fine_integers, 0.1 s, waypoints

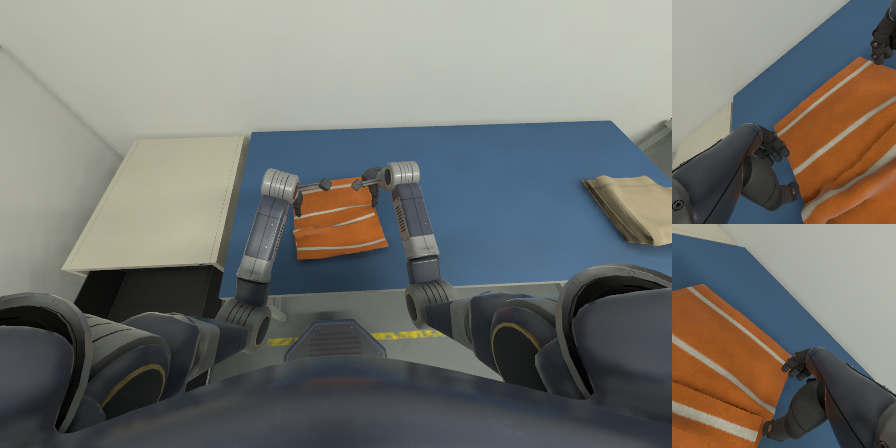R 572 -144 275, -1 0 -100, 98 20 -1, 74, tips 15 2 125, 21 91 126, 4 90 125, -12 93 122, -27 87 110. L 513 97 297, -11 -1 -99, -99 -11 11, 38, tips 15 -20 124, 21 -73 126, 4 -73 125, -12 -73 122, -28 -75 109. Base. Head -3 60. Camera 100 -4 904, 49 -2 -87, -5 -100 0
57243,-14376,27548,-19834,-24232,102,7434,1488,155,12481,2105,9131,12573,413,9047,12530,-1222,9264,12180,-2677,8695,10979,51305,9745,29702,22809,-20439,-1158,3773,1496,-2050,12428,2099,-7319,12566,385,-7326,12527,-1243,-7342,12188,-2759,-7532,10942,0,0,0,-506,10512

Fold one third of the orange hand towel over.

61345,-13908,27536,-19744,-24343,57,5447,1490,1315,12461,2103,8003,12573,413,8194,12530,-1220,7890,12178,-2779,8368,10928,56282,10473,28908,23138,-20598,-690,2822,1549,-2959,12299,2099,-6772,12482,386,-7039,12501,-1244,-7250,12190,-2790,-7464,10942,4,42,0,-552,10512
